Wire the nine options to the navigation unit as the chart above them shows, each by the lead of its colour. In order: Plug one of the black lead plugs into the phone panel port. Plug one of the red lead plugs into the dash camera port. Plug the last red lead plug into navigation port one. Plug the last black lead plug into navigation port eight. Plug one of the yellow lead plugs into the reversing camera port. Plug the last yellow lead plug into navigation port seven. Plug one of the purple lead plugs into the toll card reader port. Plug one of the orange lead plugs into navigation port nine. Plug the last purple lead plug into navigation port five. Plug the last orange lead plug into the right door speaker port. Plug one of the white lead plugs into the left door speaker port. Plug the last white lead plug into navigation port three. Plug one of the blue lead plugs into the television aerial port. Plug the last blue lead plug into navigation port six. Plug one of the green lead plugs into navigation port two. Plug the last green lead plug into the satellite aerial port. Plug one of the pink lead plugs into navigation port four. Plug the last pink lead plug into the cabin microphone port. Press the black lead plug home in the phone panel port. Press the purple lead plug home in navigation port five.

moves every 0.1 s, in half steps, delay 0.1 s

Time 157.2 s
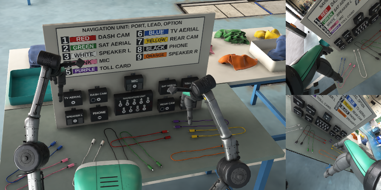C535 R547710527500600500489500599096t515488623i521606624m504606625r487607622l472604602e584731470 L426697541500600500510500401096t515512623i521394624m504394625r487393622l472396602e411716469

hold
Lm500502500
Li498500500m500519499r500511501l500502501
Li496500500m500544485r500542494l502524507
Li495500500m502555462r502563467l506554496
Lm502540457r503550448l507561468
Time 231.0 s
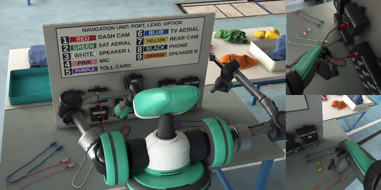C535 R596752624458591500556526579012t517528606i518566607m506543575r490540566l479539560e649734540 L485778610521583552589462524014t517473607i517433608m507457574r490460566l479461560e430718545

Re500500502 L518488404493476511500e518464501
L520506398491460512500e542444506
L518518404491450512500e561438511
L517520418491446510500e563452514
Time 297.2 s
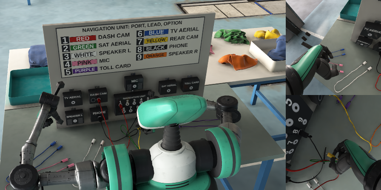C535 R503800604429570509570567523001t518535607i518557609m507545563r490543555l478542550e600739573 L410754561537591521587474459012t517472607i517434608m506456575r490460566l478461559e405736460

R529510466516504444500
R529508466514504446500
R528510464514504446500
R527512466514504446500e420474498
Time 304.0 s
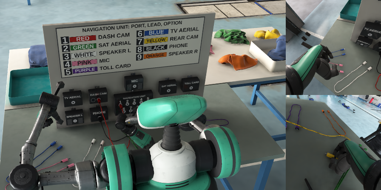C535 R514818595519593532586500450002t518533606i519558608m506544571r490540563l479539557e557750569 L410754561537591521587474459012t517472607i517434608m506456575r490460566l478461559e405736460

Rt500506497i501493497m500500497
R500496498t500507497i501492497m500500497r500501498l500501498
R496484493t500508496i501492496m500500497r499501498l500501498
R491468485
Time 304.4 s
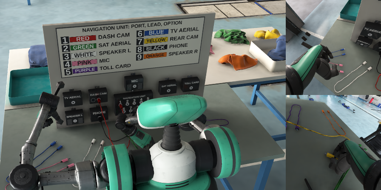C535 R514818594519593532586500450002t518533607i518557608m506544567r490541560l479540554e557750569 L410754561537591521587474459012t517472607i517434608m506456575r490460566l478461559e405736460

R490458481t501509495i502491494m500501498r500501498l500501498
R490454481
R490460481i502490494m500501498r500501498l500501498
R491466485m500500498
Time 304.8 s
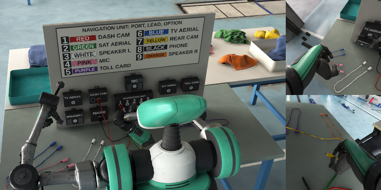C535 R512809591518593532587500450002t518534606i518557608m506545565r490542558l478541552e556743570 L410754561537591521587474459012t517472607i517434608m506456575r490460566l478461559e405736460

R496480493m500500498r499501498
hold
Rt500509495
hold
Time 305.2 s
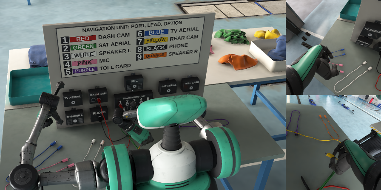C535 R511806589519593532586500450002t518534606i518557608m506545563r490543556l478542551e556739570 L410754561537591521587474459012t517472607i517434608m506456575r490460566l478461559e405736460

R500496500502500500500
R500482502505494505500e511476505
R498466508507488514500e523452508
R494466517512478526500t500510495i502490494e543440511
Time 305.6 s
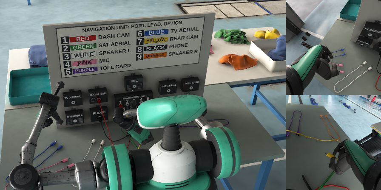C535 R511803590515593534588503452002t518534606i518557608m506545563r489543556l478542551e556737570 L410754561537591521587474459012t517472607i517434608m506456575r490460566l478461559e405736460

R492472525514472534500e559446513
R489478526514468541500t501512493i503488492
R487476528512466544500t501514492i503486491
R487478528510464544500t501516491i503484490
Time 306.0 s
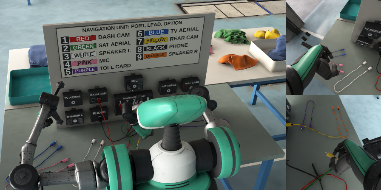C535 R507797595483588543591531472002t518534606i518557608m506545563r489543556l478542551e567726573 L410754561537591521587474459012t517472607i517434608m506456575r490460566l478461559e405736460

R487480526505466545500t501518489i504483488e589504508
R487484526503466544500i504482488e592518505
R487486526501466546500t502519489i504482487
R487488526499464545500t502520488i504481486
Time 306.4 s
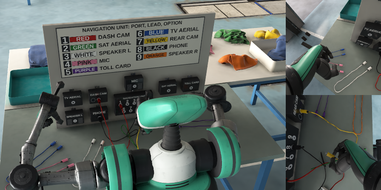C535 R503793601446575538580560496002t518534606i518557608m506545563r489543556l478542551e586726574 L410754561537590521587474459012t517472607i517434608m506456575r490460566l478461559e405736460

R487490528497464545500
R485496535494466542500
R484502546493470537500
R483514560496482526500
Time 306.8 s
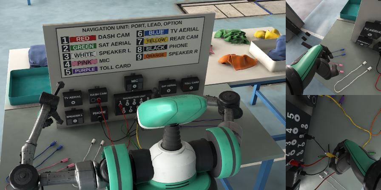C535 R498791606418555519557582511002t518534606i519557608m506545563r489543556l478542551e601732573 L410754561537591521587474459012t517472607i517434608m506456575r490460566l478461559e405736460

R482526570497492514500
R481528565
R484524554
R492516531500500500500
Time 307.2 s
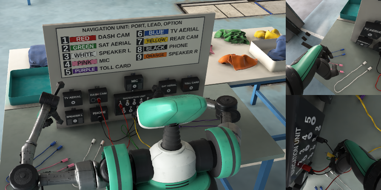C535 R495795620413547512548587512002t518534606i519557608m506545563r489543556l478542551e600739574 L410754561537591521587474459012t517472607i517434608m506456575r490460566l478461559e405736460

hold
Rt502518489i504482487
Rt501514492i503486490m500501499r500501499l500500499
Rt500509495i502490494
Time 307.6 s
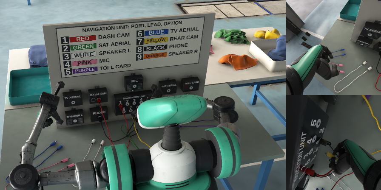C535 R494796622413547512548587513002t518534606i518557608m506545563r489543556l478542551e597740574 L410754561537591521587474459012t517472607i517434608m506456575r490460566l478461559e405736460

hold
hold
Rm500499501
hold
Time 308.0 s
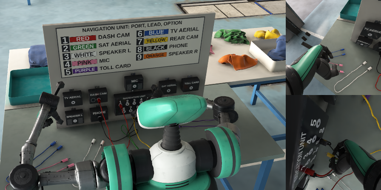C535 R494796622413547512548587513002t518534606i519557608m506546562r490544555l478542550e597740574 L410754561537591521587474459012t517472607i517434608m506456575r490460566l478461559e405736460

hold
R499500506498496500500
R495502513494492499500
R493504519492490498500
R494502523492490498500
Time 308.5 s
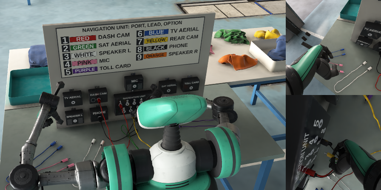C535 R494797623413548509548587512002t518534606i519557608m506545563r490544555l478542550e595741574 L410754561537591521587474459012t517472607i517434608m506456575r490460566l478461559e405736460

R494500523
R495498521
R497498514
hold
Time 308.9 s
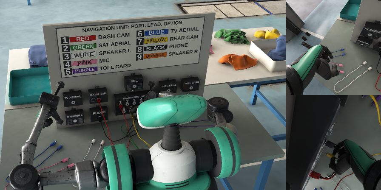C535 R492797628413549503549587511002t518534606i519557608m506545563r490544555l478542550e590742575 L410754561537591521587474459012t517472607i517434608m506456575r490460566l478461559e405736460

R500500500
hold
hold
R499500504
R498500508
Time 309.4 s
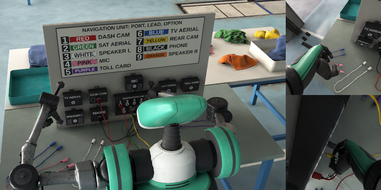C535 R492797629413549504549587512002t518534606i519557608m506545563r490544555l478542550e590742575 L410754561537591521587474459012t517472607i517434608m506456575r490460566l478461559e405736460

R499500510
R501500511500498500500
R499498510l501500501
R498498510t502511494i502488492
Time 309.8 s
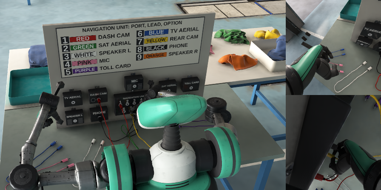C535 R492797630413549503549586512002t517534606i519557608m506545563r490544555l478542550e588742575 L410754560537591521587474459012t517472607i517434608m506456575r490460566l478461559e405736460

R496498509t502514492i502486491
R495498511t503516491i504484490
R497496512t503518490i504482489
R497494512t504520488i505481487
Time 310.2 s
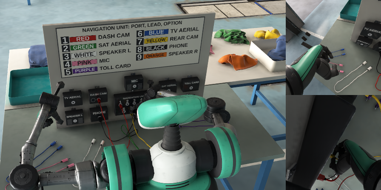C535 R491797631413549503549586512002t516534606i518557608m506545563r490544555l478542551e587743575 L410754560537591521587474459012t517472607i517434608m506456575r490460566l478461559e405736460

Rt504521487i505480486
R499494512
R499494514
R499492514
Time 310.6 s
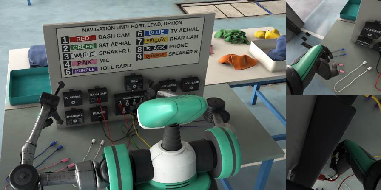C535 R491797632413549503549586511001t516535606i518557609m506545563r490544555l478542551e586743575 L410754560537591521587474459012t517472607i517434608m506456575r490460566l478461559e405736460

R497492514
R496494516
R496494517
R496494517
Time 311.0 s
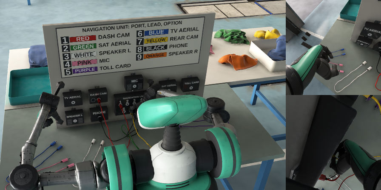C535 R491797632413549503549587511001t516535606i518557609m506545563r490544555l478542551e586742575 L410754560537591521587474459012t517472607i517434608m506456575r490460566l478461559e405736460

hold
hold
hold
R498496508
R499498504
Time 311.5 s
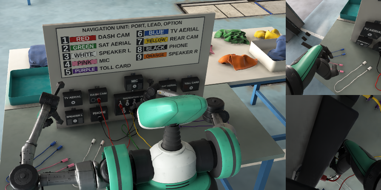C535 R491797633413549503549586511001t516535606i518557609m507545563r490544555l478542551e585743575 L410754560537591521587474459012t517472607i517434608m506456575r490460566l478461559e405736460

R500500498
R501500496
R501500496t503515492i503485490m500499502r500498502l500499501
R501500496t502504497i501497496m500499506r500499503l501498505
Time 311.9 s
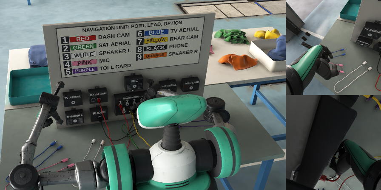C535 R491797633413549504549587512001t516535606i518557609m507545563r490544556l478542551e587742575 L410754561537591521587474459012t517472607i517434608m506456575r490460566l478461559e405736460

Rt501496501i499506499m500498508r501496507l501497506
Rt500494501i498508499m500499509r500498508l501498506
Rt500493502i499508500m499501508
Rt500497500i500504500m499501505
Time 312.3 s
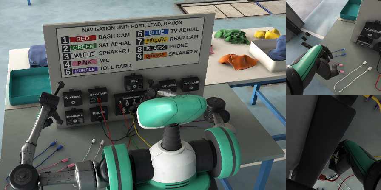C535 R491797632413549503549587512007t518530607i518563608m507543572r490540564l479539558e587742575 L410754561537591521587474459012t517472607i517434608m506456575r490460566l478461559e405736460

Ri500501500m500501501r500500502l500500502
R500500498500502500500t500501499r500500501
R502498490504508501500l500500501
R506498483508514502500e529484499
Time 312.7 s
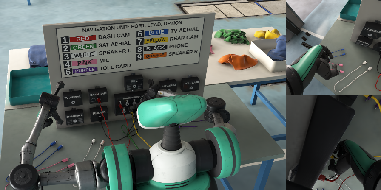C535 R492797632413549504549586511011t518529607i518566607m506544575r490540566l479539560e587742575 L410754561537591521587474459012t517472607i517434608m506456575r490460566l478461559e405736460

R510498478510516502500i500499500
R510498476510518502500
R508500475510518502500
R505498479510516502500
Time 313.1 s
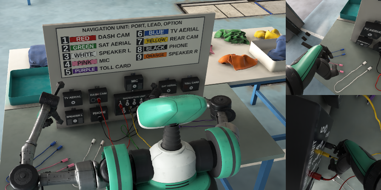C535 R493797628413546518549587511010t518529606i518565608m506544575r490540566l478539560e594740575 L410754561537591521587474459012t517472607i517434608m506456575r490460566l478461559e405736460

R503498486
hold
hold
hold
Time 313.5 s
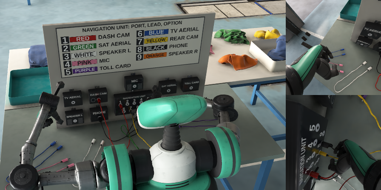C535 R494796626414545525549587512010t518529606i518565608m506544575r490540566l478539560e596738574 L410754561537591521587474459012t517472607i517434608m506456575r490460566l478461559e405736460

R514490479501500494500t500498500i500501500
R526478455503500486500
R537468437505500481500
R542466430505500479500
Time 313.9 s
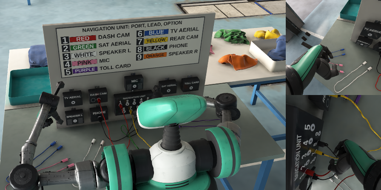C535 R498794620417550525554583513012t518528606i518566608m506544575r490540566l478539560e599736574 L410754561537591521587474459012t517472607i517434608m506456575r490460566l478461559e405736460

R550466434506494477500
R556468440504486474500
R570472450505474472500
R584478461507462471500e563472471
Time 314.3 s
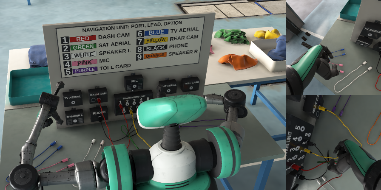C535 R509787606425562522566572520012t518528606i518566608m506544575r490540566l478539560e607729571 L410754561537590521587474459012t517472607i517434608m506456575r490460566l478461559e405736460

R594482472510456469500e569476464
R597486483510454469500
R604488495512452470500
R612492506513454472500
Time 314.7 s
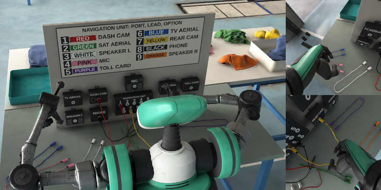C535 R529784601435576506569556547012t518528606i518566608m506544575r490540566l478539560e621725564 L410754561537590521587474459012t517472607i517434608m506456575r490460566l478461559e405736460

R615494517515458475500
R613496527516460479500
R607502533518460480500
R597508539520458478500
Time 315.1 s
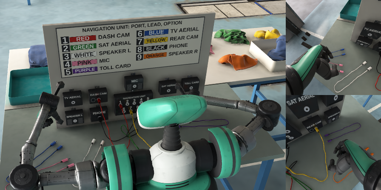C535 R553784605448585497558538572012t518528606i518566608m506544575r490540566l478539560e638728551 L410754561537590521587474459012t517472607i517434608m506456575r490460566l478461559e405736460

R573516547522456479500
R546524553525456482500e519508476
R519532556527456484500
R501538560526458486500
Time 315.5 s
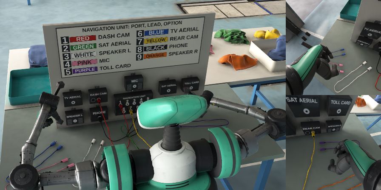C535 R568788615461592497535518592012t518528606i518566608m506544575r490540566l478539560e645732542 L410754561537591521587474459012t517472607i517434608m506456575r490460566l478461559e405736460

R490550564523464489500
R485558566520472495500
R483564566513484497500
R483564560506494500500
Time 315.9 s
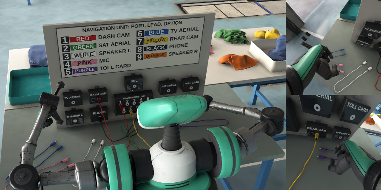C535 R566799629468595502512502599012t518528606i518566608m506544575r490540566l478539560e642733546 L410754561537591521587474459012t517472607i517434608m506456575r490460566l478461559e405736460

R483554549
R486540538
R491522520
hold
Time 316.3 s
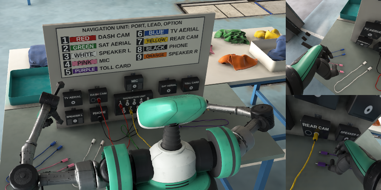C535 R564810638468595503511500599012t518528606i518566608m506544575r490540566l478539560e635736555 L410754561537591521587474459012t517472607i517434608m506456575r490460566l478461559e405736460

hold
hold
hold
hold
R501516511500498500500
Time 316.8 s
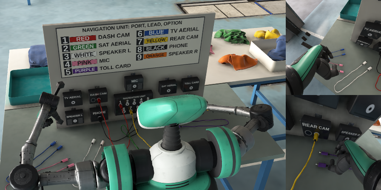C535 R563810638468595504511500599012t518528606i518566608m506544575r490540566l478539560e634736556 L410754561537591521587474459012t517472607i517434608m506456575r490460566l478461559e405736460

R501534521500496500500e481504518
R497540520
R491532512
R484518506
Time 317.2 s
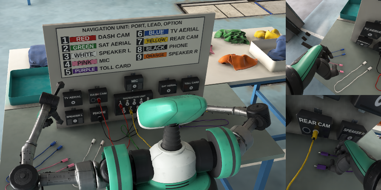C535 R563816641468595503509500600012t518528606i518566608m506544575r490540566l478539560e631737558 L410754561537591521587474459012t517472607i517434608m506456575r490460566l478461559e405736460

R475506502
R475504502
R477506502
R485506500
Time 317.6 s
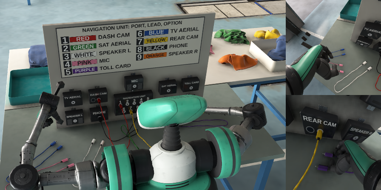C535 R559818642468595503509500600012t518527606i518566608m506544575r490540566l478539560e628738561 L410754560537591521587474459012t517472607i517434608m506456575r490460566l478461559e405736460

Rt500501500
hold
Rt500503500i500497500
Rt499505500i500495500
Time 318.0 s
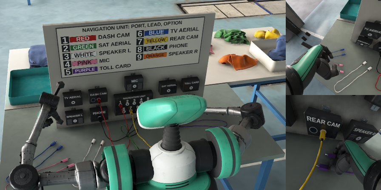C535 R557819642468595503509500600012t518528606i518566608m506544575r490540566l478539560e626739562 L410754561537591521587474459012t517472607i517434608m506456575r490460566l478461559e405736460

Rt500505500
Ri501495500
Ri500495500
Ri501495500
